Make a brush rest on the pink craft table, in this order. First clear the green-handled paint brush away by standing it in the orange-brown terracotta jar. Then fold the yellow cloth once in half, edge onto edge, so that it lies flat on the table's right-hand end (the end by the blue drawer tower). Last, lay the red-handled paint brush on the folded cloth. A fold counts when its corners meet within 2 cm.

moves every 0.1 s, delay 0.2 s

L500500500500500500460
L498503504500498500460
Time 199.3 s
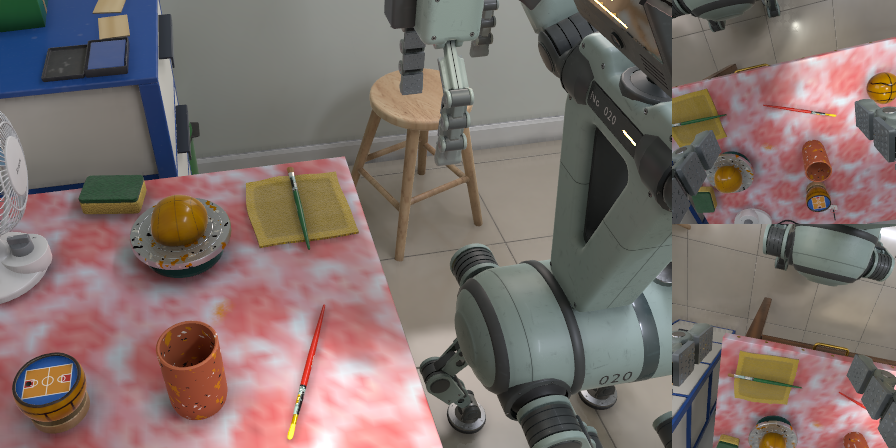C542 R545614482500600500518500402116e559574563 L523598402500600500518500402116e593563362

L494507510500495500460e490504500
L488514522500489500500e483503506
L482523533500482500500e479499516
L479528542500478500460e473500520
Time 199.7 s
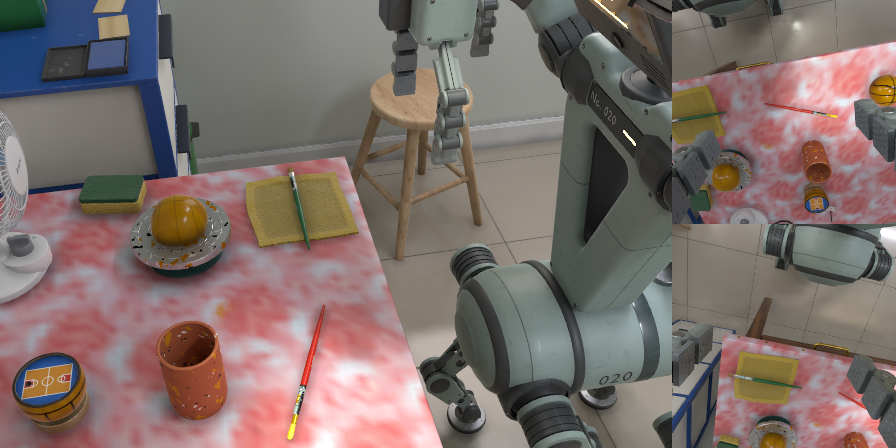C542 R546614482500600500518500402116e559574563 L521600405500600500524500403113e592564362

L477529545500477500460
L475530545501476501460
L475530545501476501460e476497536
L476530546501476500465e476499540
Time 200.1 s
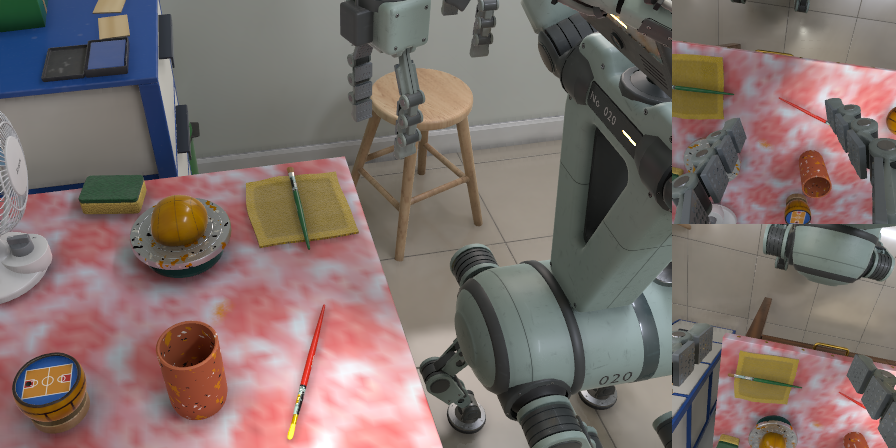C542 R545614482500600500518500402116e559574563 L512612424501600499554499416074e580564371

L476530546500476501500e476502541
L476531545500476501500e476506542
L476531545501476501500e476509543
L475532545501475501500e475515540
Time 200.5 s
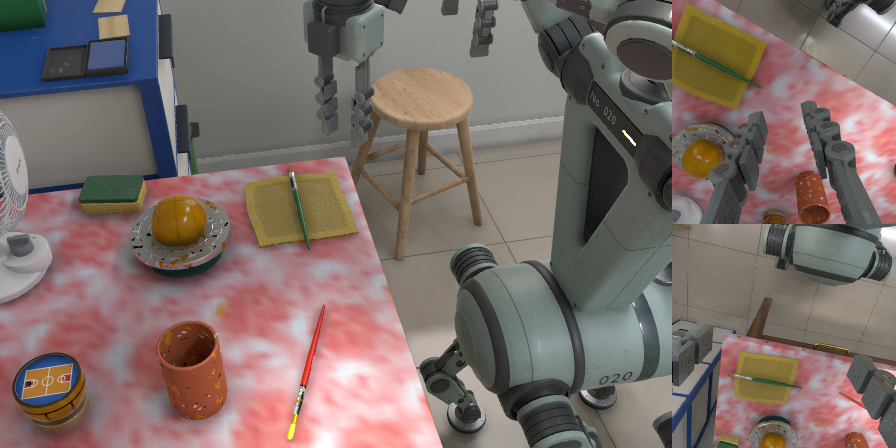C542 R545614482500600500518500402116e559574563 L502626444501600499581499441035e569564389

L476534543501475501500e472522535
L479539540500476501500e470528528
L481544535500476501500e470532522
L484548529501476501500e471535514
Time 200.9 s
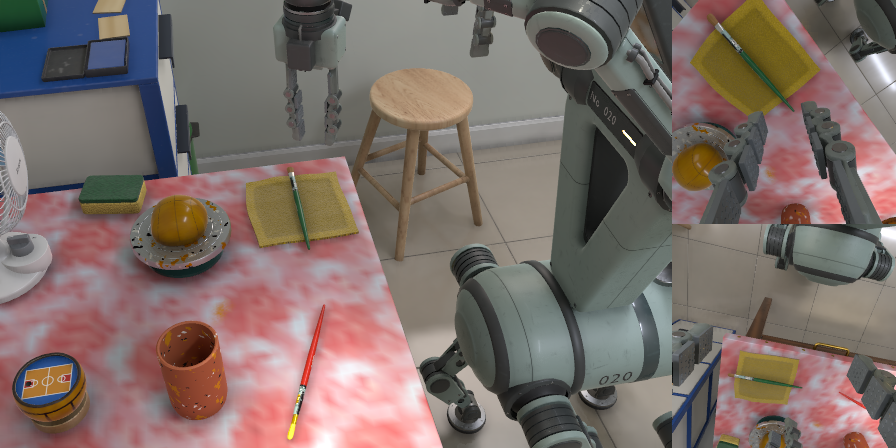C542 R545614482500600500518500402116e559574563 L491641463501600500597499475035e557571407

L486551523501477501500e476534510
L491548517501481501500e480531506
L494541510500487501500e486524503
L496529504500493501500e491515500
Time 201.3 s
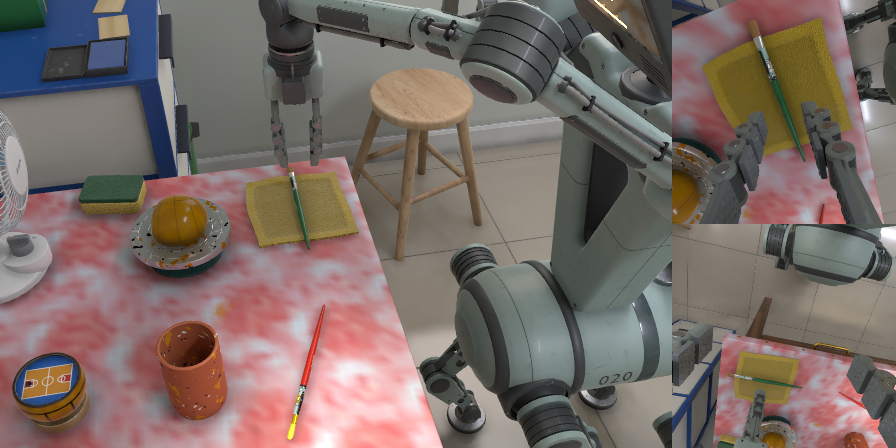C542 R545614482500600500518500402116e559574563 L485662475501600500600499509035e545585415

L498518502e494510498
L500510501e497506497
L500504500e499502498
Le500500499
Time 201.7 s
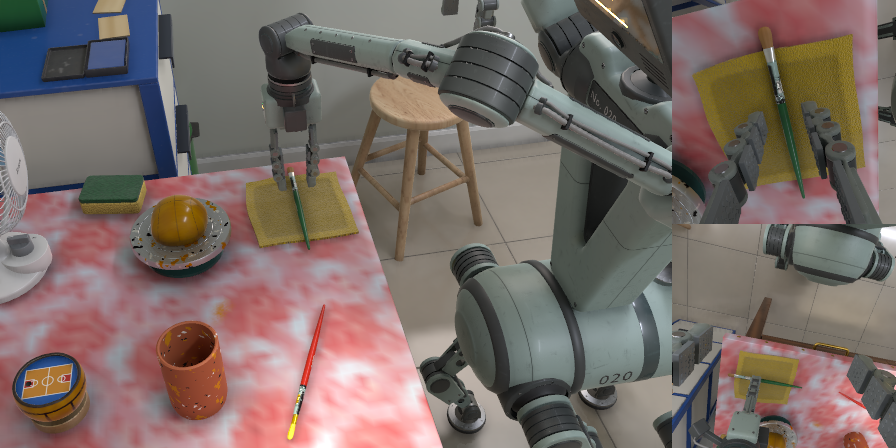C542 R545614482500600500518500402116e559574563 L484673477501600500598500518035e540594416

hold
hold
L500501499
L500503498
L500505497
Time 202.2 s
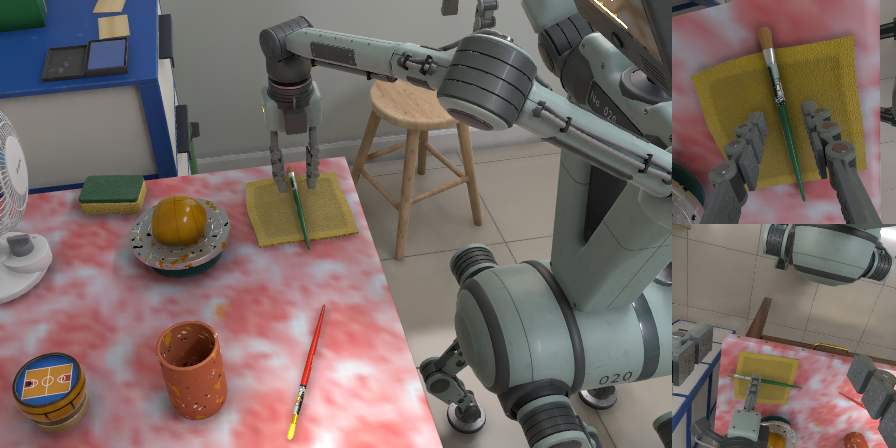C542 R545614482500600500518500402116e559574563 L484674477500600500598500518035e540594416

L500505497
L500505498
L499505499
L499506500
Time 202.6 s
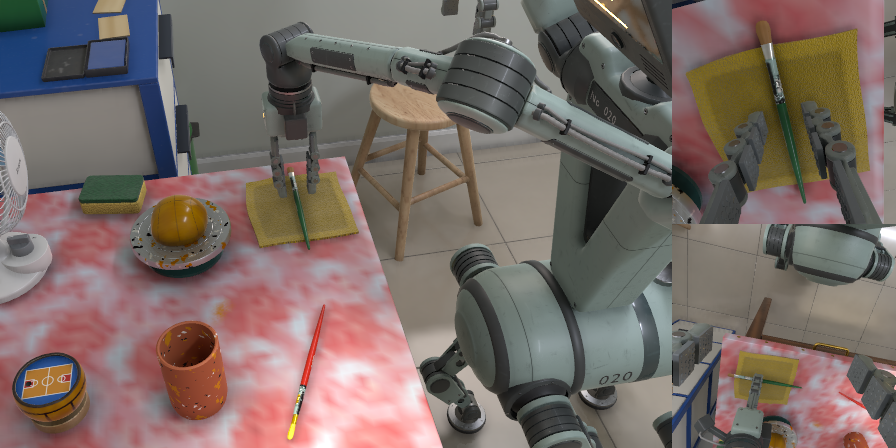C542 R545614482500600500518500402116e559574563 L484676476500600500598500518035e539595415

L500506500
L501505500
L500505500
L500505500
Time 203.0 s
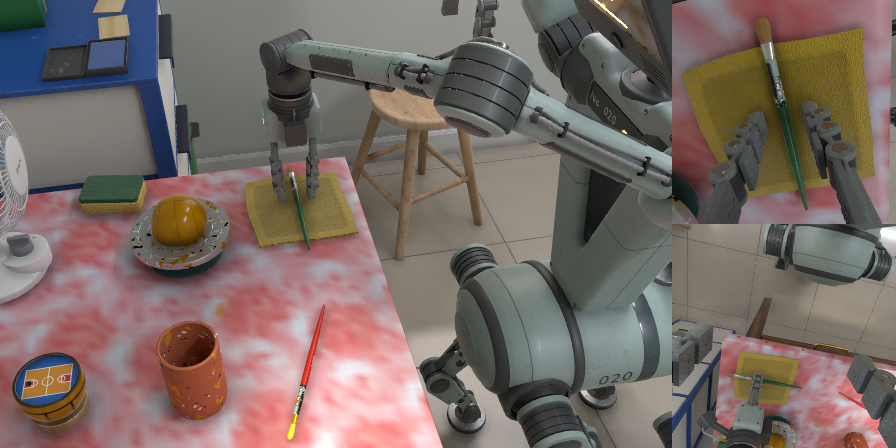C542 R545614482500600500518500402116e559574563 L484678476500600500598500518035e539596414

L500506501
L500506500
L500507500
L500500500
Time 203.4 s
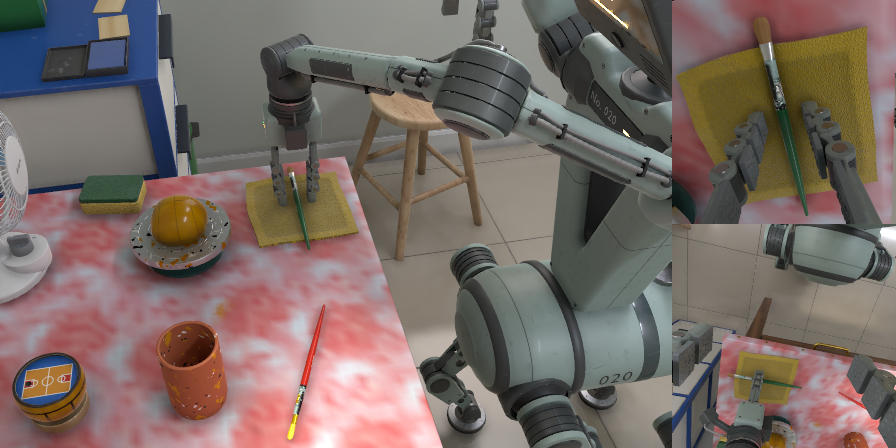C542 R546614482500600500518500402116e559574563 L484680476500600500598500518035e538597414

hold
hold
hold
hold
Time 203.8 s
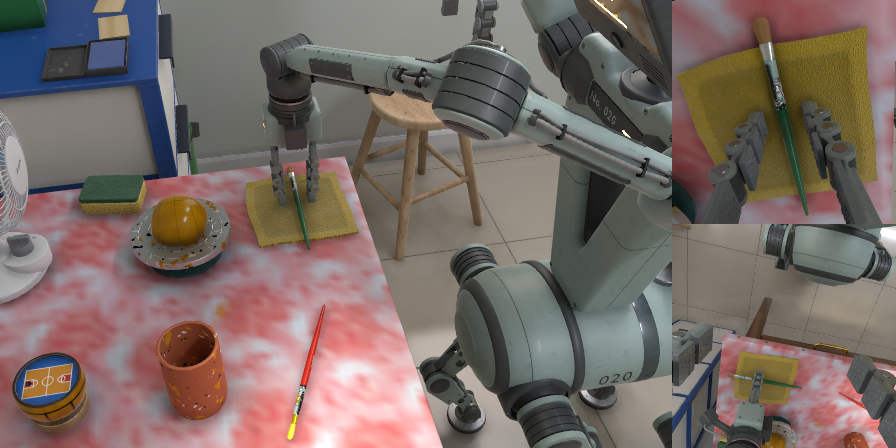C542 R545614482500600500518500402116e559574563 L484680476500600500598500518035e538597414

hold
L500499500
L500498500
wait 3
L500500500500500500490
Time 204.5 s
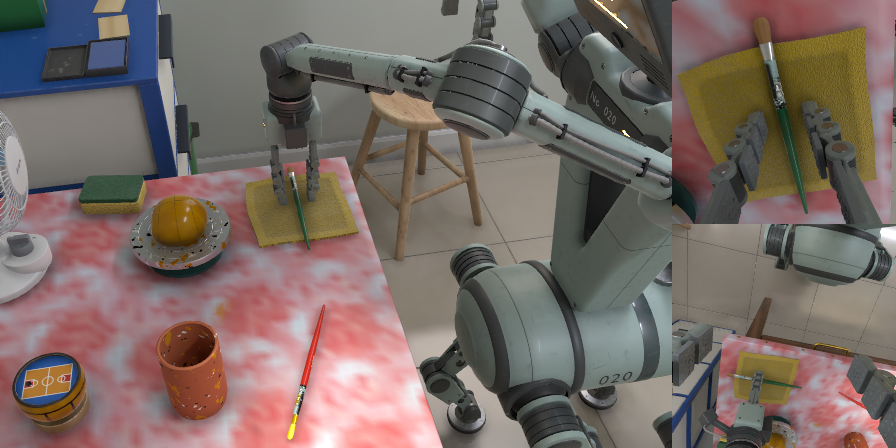C542 R545614482500600500518500402116e559574563 L484679476500600500598500518035e539596414

L500500500500500500490
L500500500500500500490
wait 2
L500500500500500500490
L500500500500500500490
L500500500500500500490
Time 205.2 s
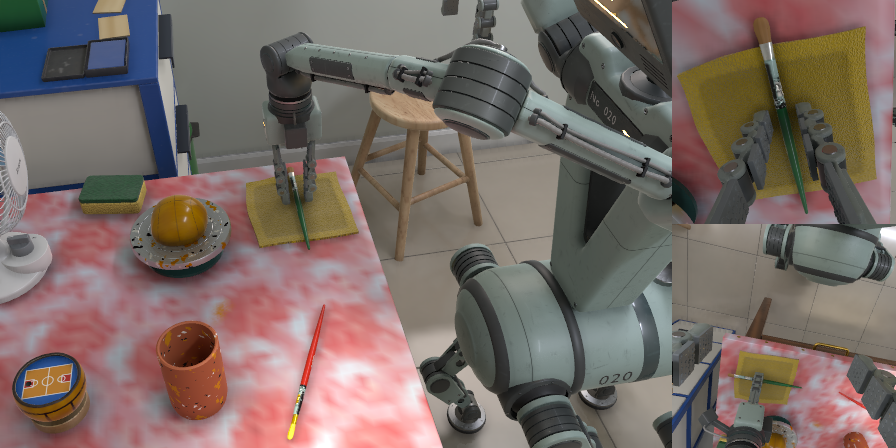C542 R545614482500600500518500402116e559574563 L484679476500600500598500518025e539596414

L500500500500500500490
L500500500500500500489
hold
hold
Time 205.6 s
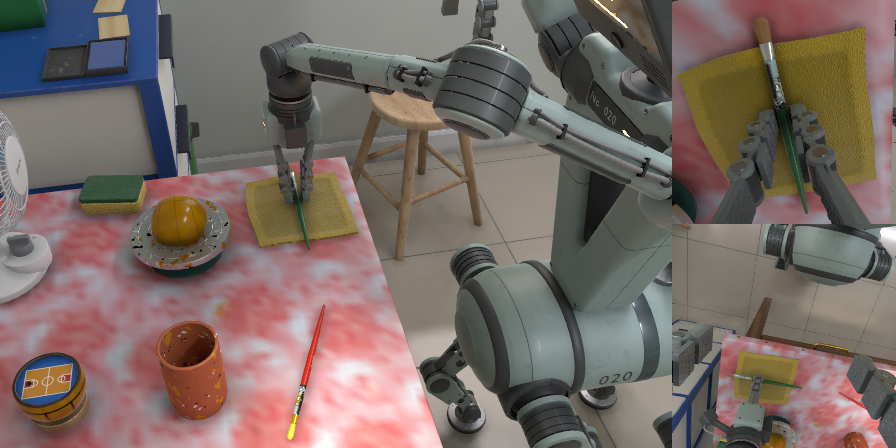C542 R545614482500600500518500402116e559574563 L484679476500600500598500518015e539596414

hold
hold
L500500500500500500497
hold
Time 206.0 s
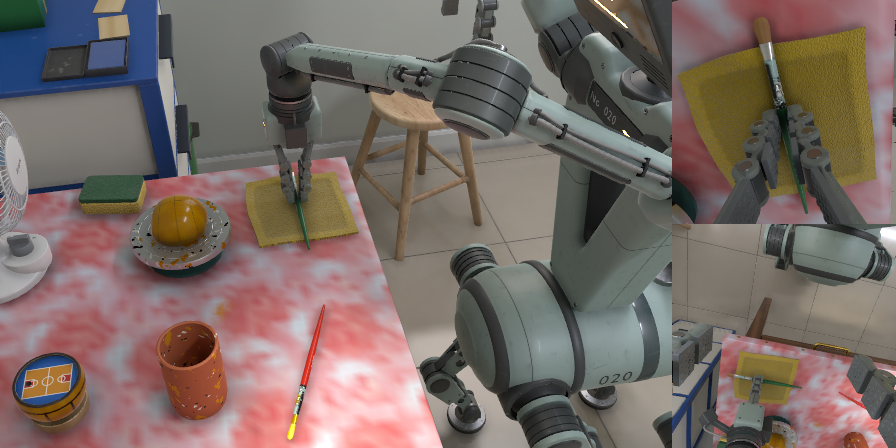C542 R545614482500600500518500402116e559574563 L484679476500600500598500518009e539596414

hold
L500491500
L500480499501499501500
L498465495504494506500
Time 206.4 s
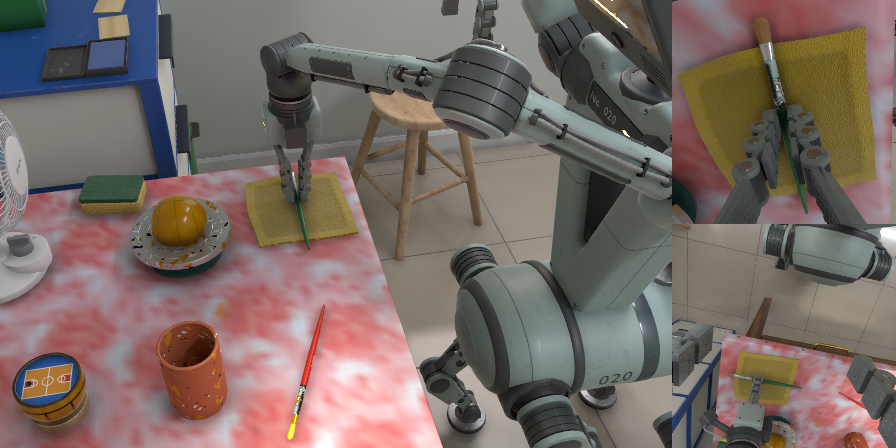C542 R545614482500600500518500402116e559574563 L484679476500600500598500518009e539596414

L496454490507488511500
L494446486509484515500e528458469
L494446484510482516500e534458470
L493452479511481517500e536462470
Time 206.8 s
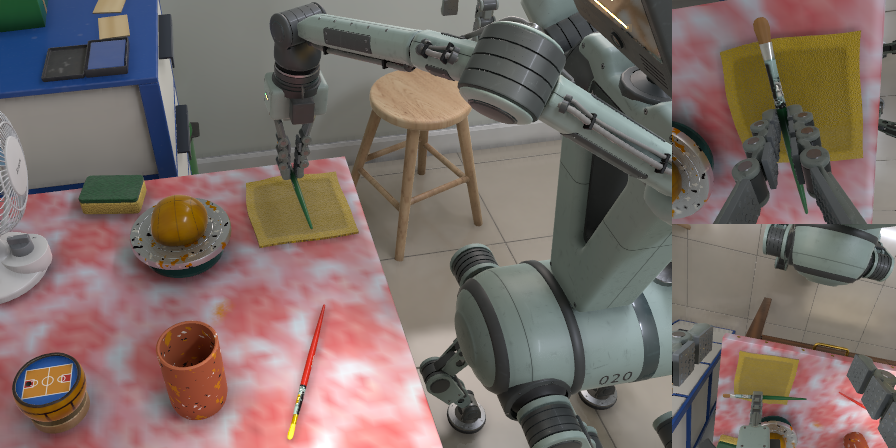C542 R545614482500600500518500402116e559574563 L483662473488599507595510531009e544587408

L491459474512481517500e537467471
L488465466512480517500
L486469459511480517500e536479471
L485475452510481517500e527492462
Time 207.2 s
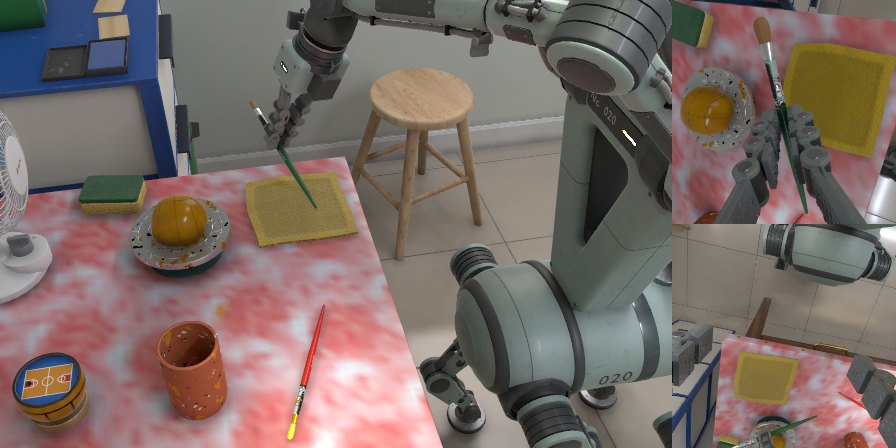C542 R545614482500600500518500402116e559574564 L479642462459590516577525559009e559570394

L483480446510481516500e518504453
L482485444510482516500e512514450
L482489444510482515500e508522449
L483490443510482516500e507527452
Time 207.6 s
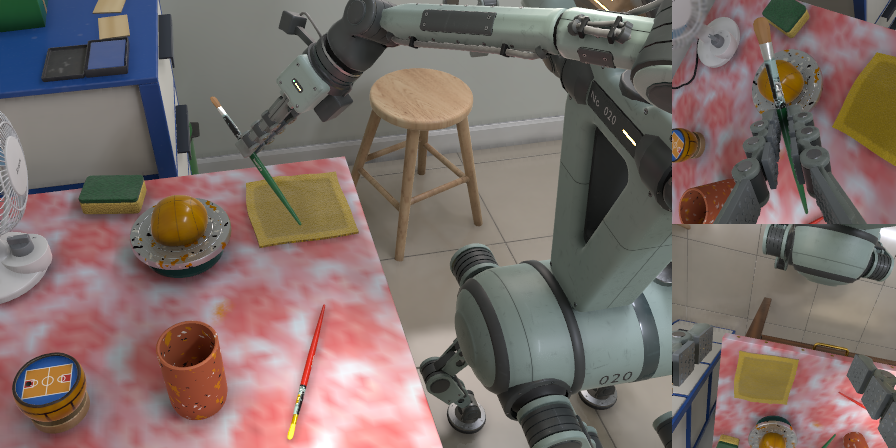C542 R545614482500600500518500402116e559574564 L472631441434574513549529582009e572566378

L482491441510481517500e507527458
L482491442510481517500e507524467
L482491442510481517500e504528469
L483491443510481517500e501533470
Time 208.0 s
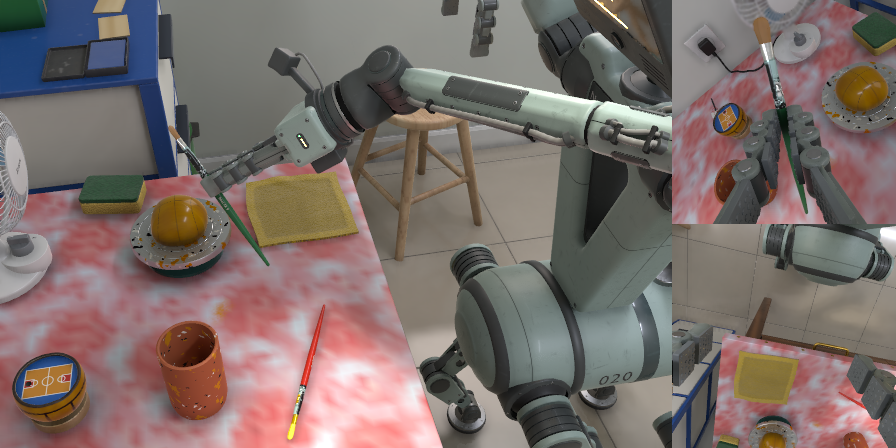C542 R545614482500600500518500402116e559574564 L464627415416554503518523596009e575577357

L484491445510482516500e500529477
L486492454508485514500e500520485
L489493463506488511500e499514491
L493496474505491508500e499509495
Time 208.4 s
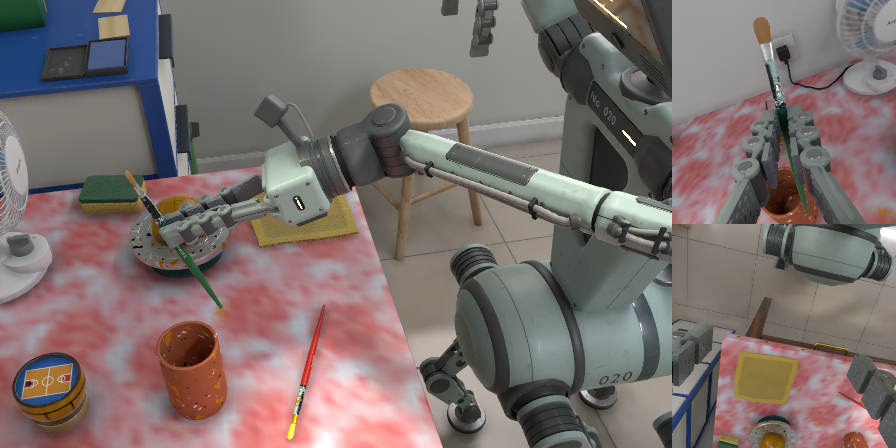C542 R545614482500600500518500402116e559574564 L457624391407533485487509599009e576589344

L496498485503494505500
L498499494
hold
hold
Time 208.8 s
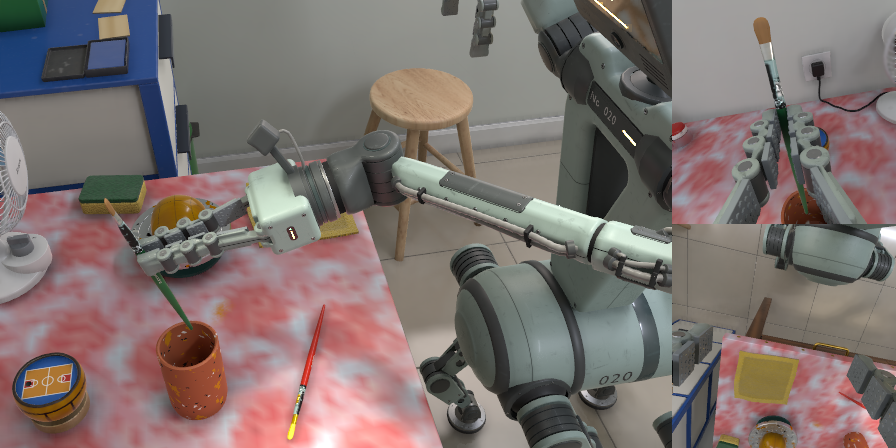C542 R545614482500600500518500402116e559574563 L454622381406524476476500597009e576594341

L500508500
L500516499501500500500
L500525499
L501531500e494513497
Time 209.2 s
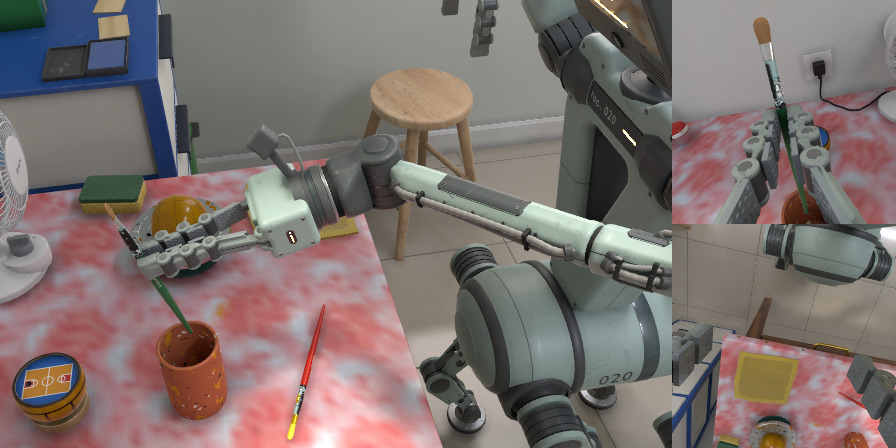C542 R545614482500600500518500402116e559574563 L454624381406524476475501597009e576594341

L501535500e493513498
L500534500e492514498
L500532500e492514498
L500529500e492513499
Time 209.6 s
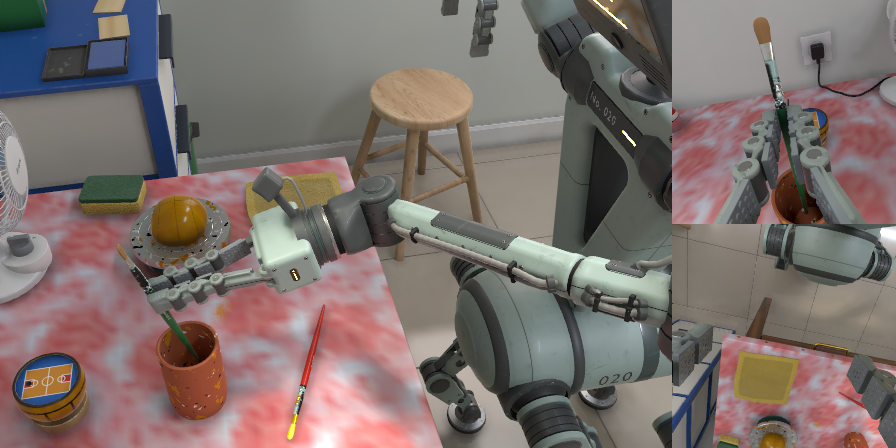C542 R545614482500600500518500402116e559574563 L454638381406524476476500597009e573600340

L500524500e494511499
L500519500e495509500
L500513500
L500507500
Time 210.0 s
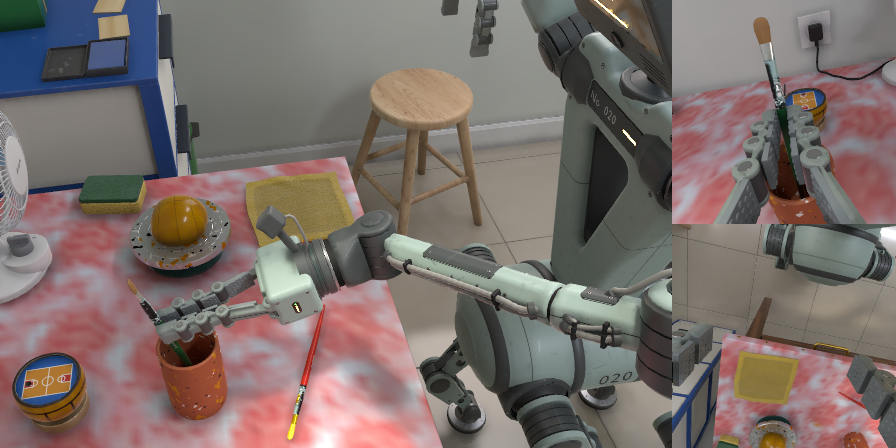C542 R545614482500600500518500402116e559574563 L454650381406524476475500597009e570606339

L500502499
hold
L500500500
hold
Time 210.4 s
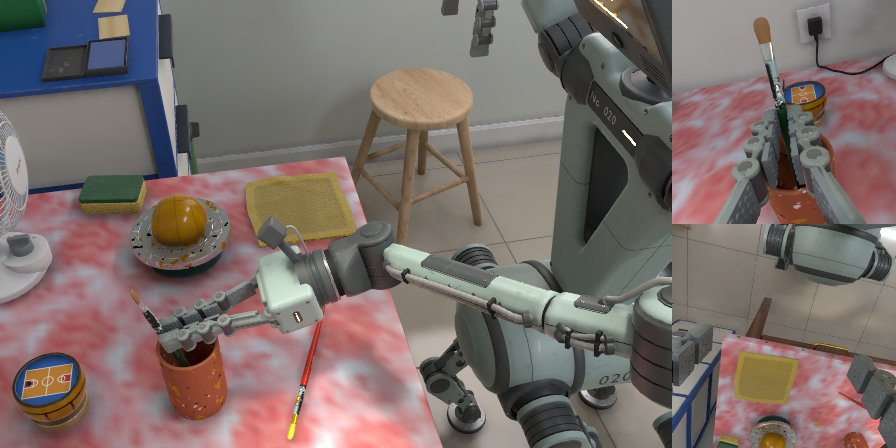C542 R545614482500600500518500402116e559574563 L454652381406524476476500597009e569608339

R500500500500500500460 L500500500500500500526
R500500500500500500460 L500500500
R500500500500500500460
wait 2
R500500500500500500460
R500500500500500500460
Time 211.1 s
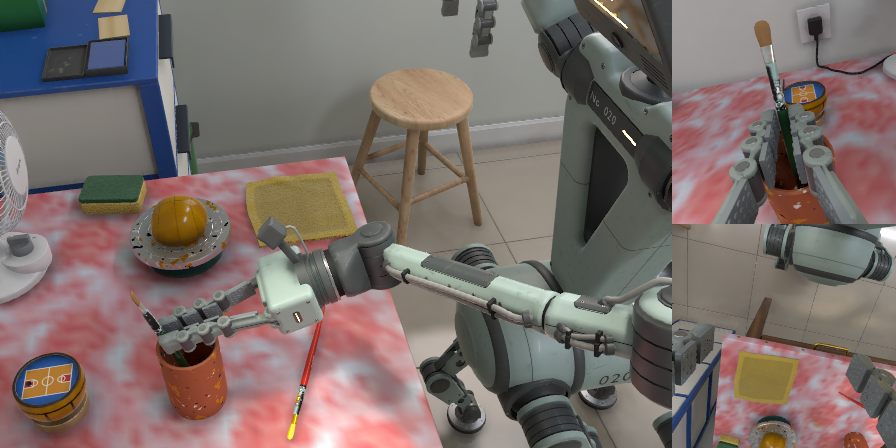C542 R545614482500600500518500402111e559574563 L454653381406524476475500597016e569608339

R500500500500500500460
R500500500500500500461
hold
hold
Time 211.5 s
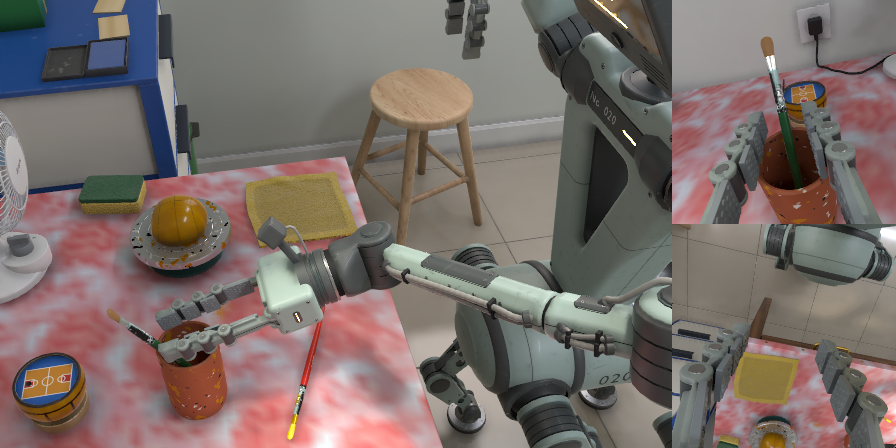C542 R545614482500600500518500402057e559574563 L454653381406524476475500597035e569608339

hold
L501499500500500499500
L506495502501500496500
L514489504502500492500
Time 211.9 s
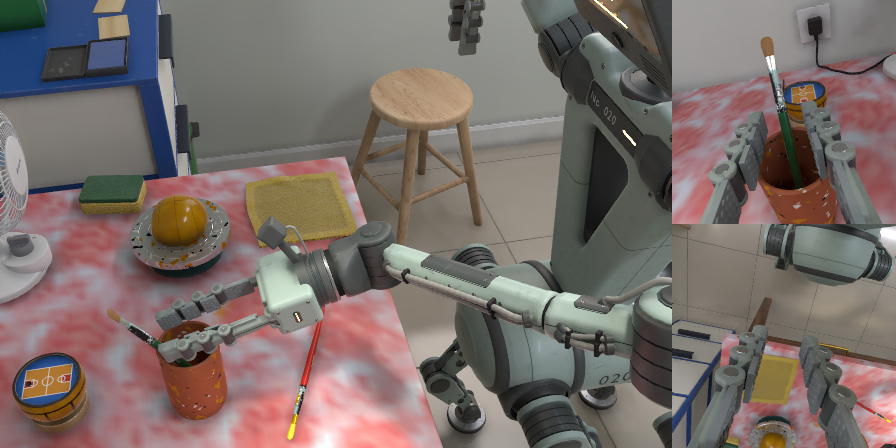C542 R545614482500600500518500402032e559574563 L454653381406524476476500597035e569608339

L527484507504500486500e519474499
L535484510506498480500e522467502
L530490509510492481500e511473508
R499501500 L519498506513486484500e497482513
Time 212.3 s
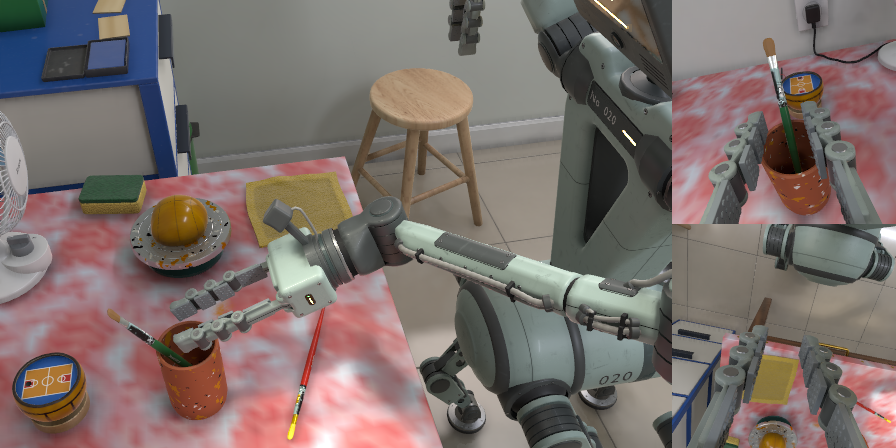C542 R545614482500600500518500402032e559574563 L461648382410537477475500597035e574602338

R493504497 L514503504515482485500e490486515
R485508493 L514504504515481485500
R472516488 L514506505515482486500
R461523483e479503484 L514508505514482486500
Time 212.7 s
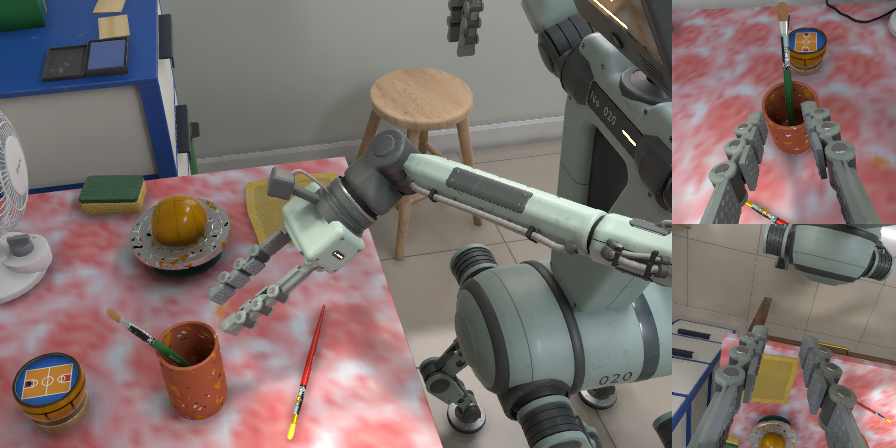C542 R544615482500600500518500402032e558574563 L471646385427563472457490590035e575592343

R455527480e477503481 L514509505514482486500
R454527480500499501500e475505479 L514508505515482486500
R453528479e474507477 L513507505515482486500
R452529479e475508476 L512508504514482486500
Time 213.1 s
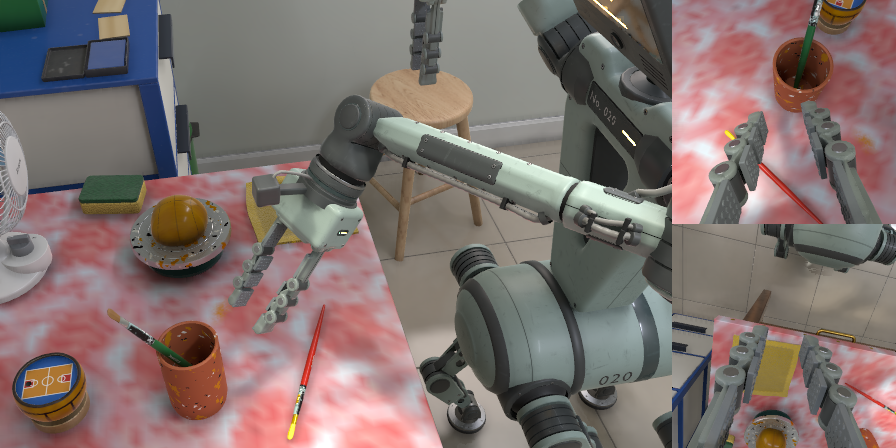C542 R529624475501600500518500402032e550575556 L478649387451582471432484572035e570591348

R454531480e475510477 L511508504514482486500
R456535481e475513477 L510509504515482486500
R460540483499499501500e477516479 L509510504515482486500
R465544485e479518481 L509512504514483487500
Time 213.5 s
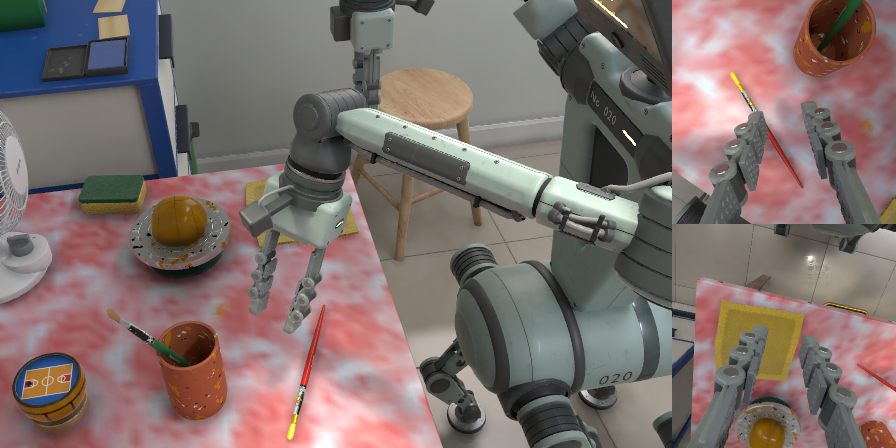C542 R509637466501600501519501402032e538579545 L483652389477595481412488546035e566592350

R472547488e480520485 L512523504510488490500
R479549490e482520488 L514534504506493494500
R486544493e486518492 L510538503
R492536497e490514495 L505535502500499500500
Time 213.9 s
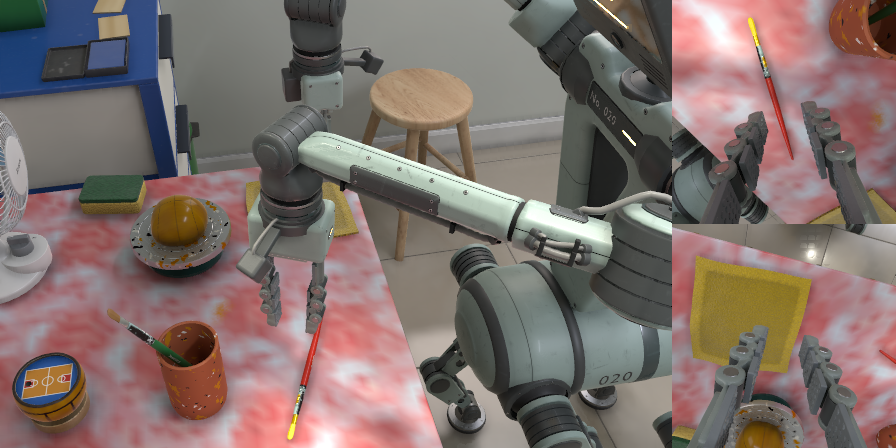C542 R493656460501600500520500402032e528587536 L488659391498600498403498522035e563597350

R496525499 L502526501
R498515499 L501515500
R500507500 L500506500
hold
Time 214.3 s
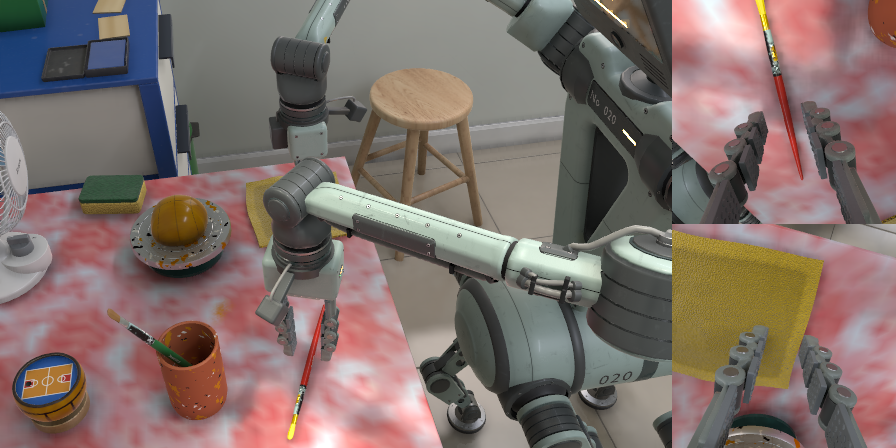C542 R489672458500600500520500402032e523593534 L491674392500600500402500519035e562602347

L500500500
hold
R499500499 L500501500
R499504498 L500504500
R499510498 L500508499
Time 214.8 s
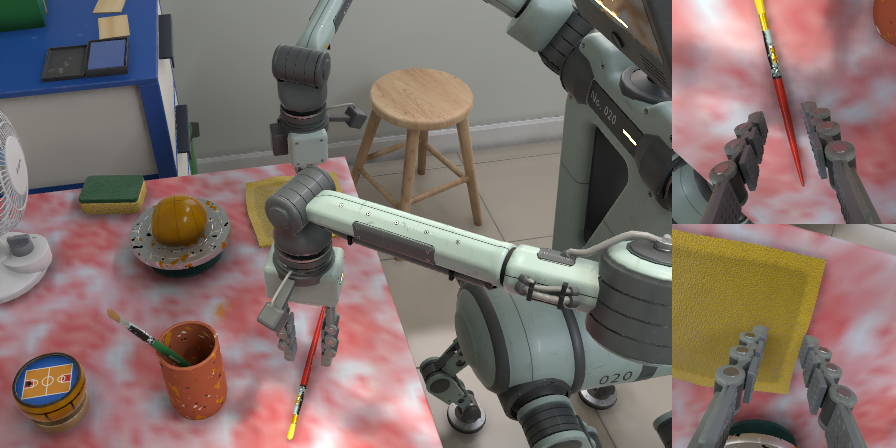C542 R489674458500600500520500402032e523594534 L491675392500600500402500519035e562603347

R498513498500501500500 L499510498
R499513498 L499510498
R499510499 L500508499
R500507499 L501506500
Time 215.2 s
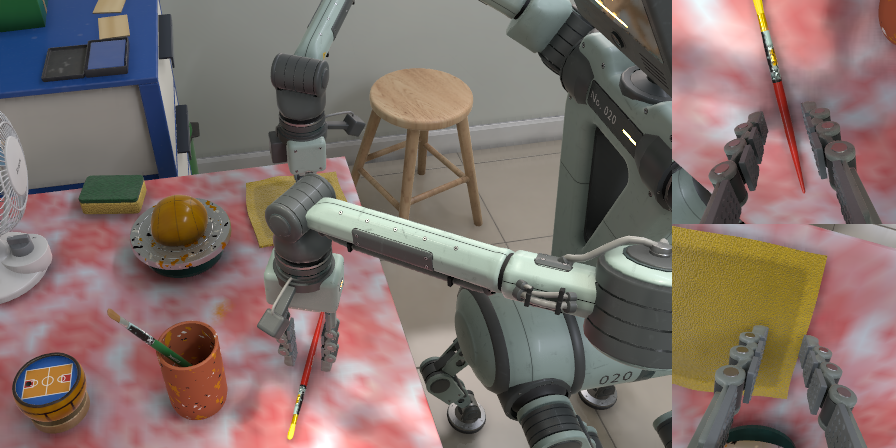C542 R488677457500600500519500402032e521596533 L490678392500600500402500520035e561604347

hold
R500501500 L500501500
hold
hold
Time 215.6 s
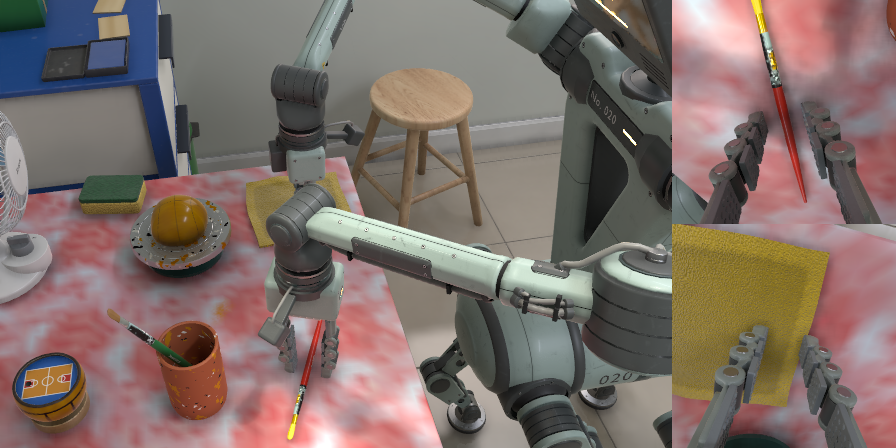C542 R488680456500600500519500402032e521597532 L491681392500600500402500520035e561605346

R500501500500500500490 L500501500500500500472
R500502500500500500490
R500502500500500500490
L499502500
hold
R500502500500500500490
R500502500500500500490
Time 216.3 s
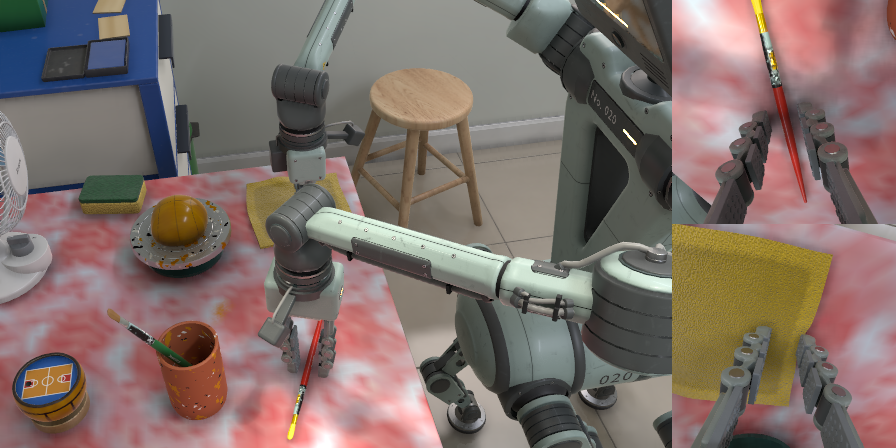C542 R488680456499600500519500402022e521597532 L490681392500600500402500520022e561606346

R500502500500500499491
R500502500500500499494 L500501500
L500502500500500500497
hold
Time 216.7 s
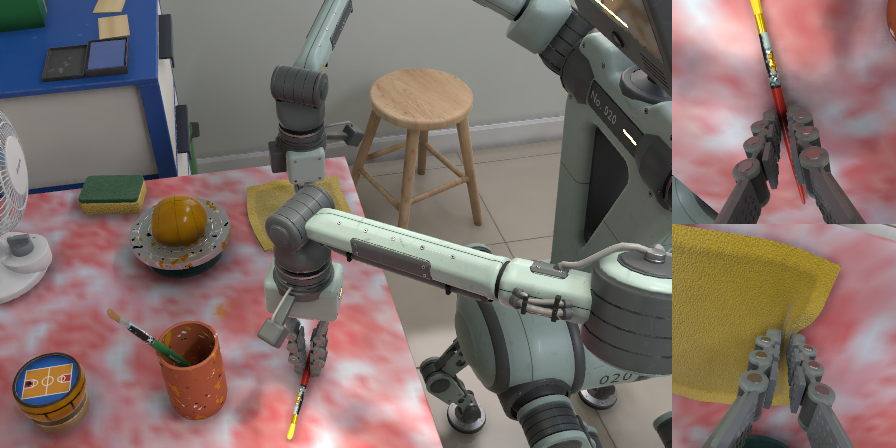C542 R488680456500600500519500402005e521597532 L490681392500600500402500520008e561606346

L500503500
R500502500
hold
hold
R500503500
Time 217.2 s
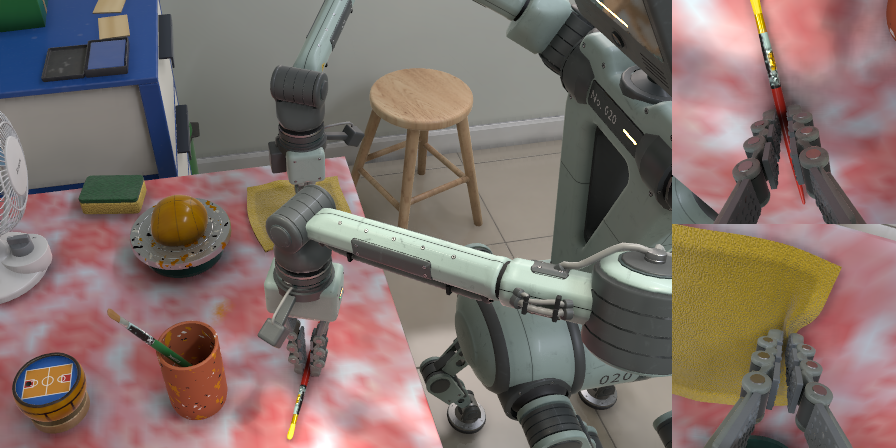C542 R488680456500600500519500402005e520598532 L490681392500600500402500520008e561606346

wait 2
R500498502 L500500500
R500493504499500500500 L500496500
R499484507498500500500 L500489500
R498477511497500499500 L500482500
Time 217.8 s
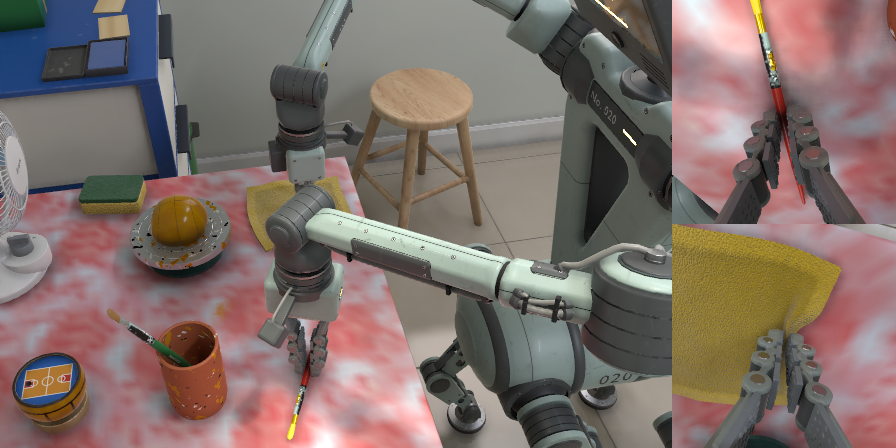C542 R488680457500600500519500402005e521597532 L490681392500600500402500520008e561606346

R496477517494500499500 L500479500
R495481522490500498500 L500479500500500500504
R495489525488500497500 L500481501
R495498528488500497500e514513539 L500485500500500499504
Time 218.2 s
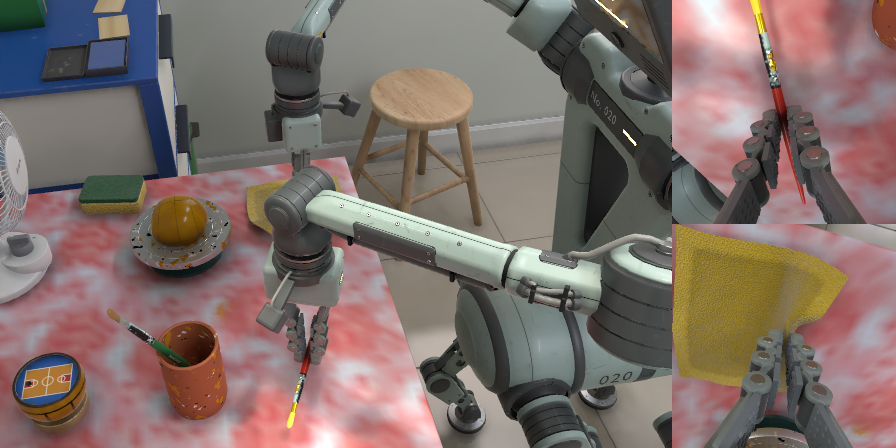C542 R487671463501600492519492402005e524596540 L490673392500600500402500520009e562603346

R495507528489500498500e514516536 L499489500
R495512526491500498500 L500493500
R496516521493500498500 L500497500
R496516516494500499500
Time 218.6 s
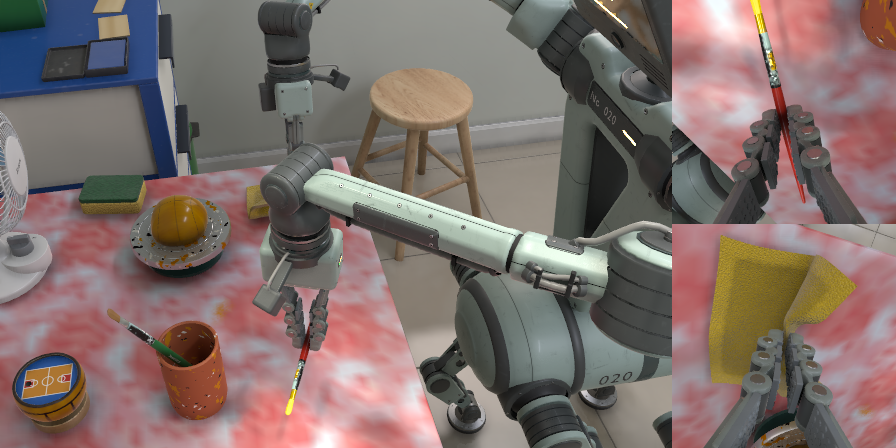C542 R485671475505597475518474405005e530602558 L491667392500600500402500520009e563601347

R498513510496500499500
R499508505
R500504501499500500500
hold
